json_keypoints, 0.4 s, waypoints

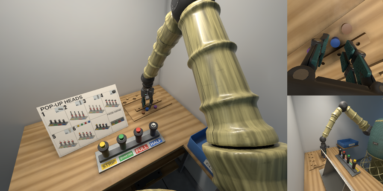R 762 -321 65, -1 0 -100, 65 76 0, 38. Base. Camera 131 -34 712, 72 -30 -63, -38 -93 0
{"arm": {"points": [762.9, -321.4, 185.5, 743.0, -343.2, 65.5, 781.3, -299.0, 65.4]}, "base": [0.0, 0.0, 0.000]}

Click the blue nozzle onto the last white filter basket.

{"arm": {"points": [759.8, -319.8, 160.1, 739.8, -341.0, 40.1, 780.0, -298.5, 40.1]}}
